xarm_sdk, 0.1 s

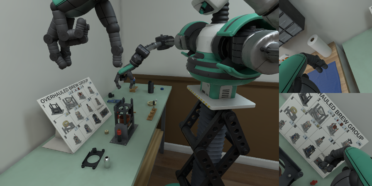R 406 -211 250, 0 -1 -100, 99 -15 1, 49, tips 15 14 125, 23 79 126, 6 76 125, -10 40 66, -22 39 59. L 459 415 504, 0 -1 -100, -98 18 0, 80, tips 15 1 124, 24 -94 126, 7 -95 126, -10 -40 66, -22 -39 59. Base. Camera 397 722 551, -8 -94 -35, -100 9 -2
right.set_servo_cartesian([406.0, -211.1, 250.5, 179.7, 0.7, 81.4])
right.set_gripper_position(436)
right.move_thumb(15.2, 13.5, 124.6)
right.move_index(23.5, 79.1, 125.7)
right.move_middle(5.9, 76.3, 125.2)
right.move_ring(-10.1, 40.2, 65.8)
right.move_little(-21.7, 38.7, 59.5)
left.set_servo_cartesian([458.6, 415.2, 504.2, 179.9, -0.3, -100.2])
left.set_gripper_position(713)
left.move_thumb(14.9, 1.0, 124.4)
left.move_index(24.2, -94.5, 125.6)
left.move_middle(6.6, -94.6, 125.8)
left.move_ring(-9.8, -40.5, 65.7)
left.move_little(-21.6, -39.4, 59.1)
base.move(0.0, 0.0, 0.0)

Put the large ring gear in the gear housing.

right.set_servo_cartesian([391.2, -267.0, 263.5, 180.7, 2.1, 88.3])
right.set_gripper_position(267)
right.move_thumb(15.2, 23.6, 124.6)
right.move_index(23.5, 66.5, 125.7)
right.move_middle(5.9, 65.3, 125.2)
right.move_ring(-10.3, 40.5, 65.3)
right.move_little(-21.1, 39.2, 59.3)
left.set_servo_cartesian([458.6, 415.8, 504.1, 179.9, -0.3, -100.2])
left.set_gripper_position(714)
left.move_thumb(15.0, 1.2, 124.3)
left.move_index(24.1, -94.6, 125.6)
left.move_middle(6.6, -94.8, 125.8)
left.move_ring(-9.9, -40.8, 65.6)
left.move_little(-21.5, -39.4, 59.1)
base.move(0.0, 0.1, 0.0)
